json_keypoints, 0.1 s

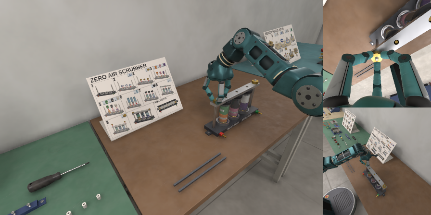R 506 -78 971, 0 1 -100, -93 -36 0, 20, tips 0 -19 152, 16 9 151, -15 9 151. Base. Camera 109 435 1336, 72 -44 -53, -56 -82 -8
{"arm": {"points": [505.8, -78.3, 1090.5, 524.5, -70.3, 970.5, 487.0, -84.8, 970.5], "thumb": [0.0, -19.1, 151.5], "index": [15.7, 9.1, 150.6], "middle": [-15.5, 8.9, 151.5]}, "base": [0.0, 0.0, 0.000]}

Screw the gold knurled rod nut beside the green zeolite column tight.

{"arm": {"points": [506.2, -78.9, 1091.5, 518.8, -77.3, 971.5, 493.8, -79.4, 971.5], "thumb": [0.0, 4.9, 137.5], "index": [-10.8, -6.9, 132.1], "middle": [12.5, -9.1, 130.0]}, "base": [0.1, 0.0, 0.000]}
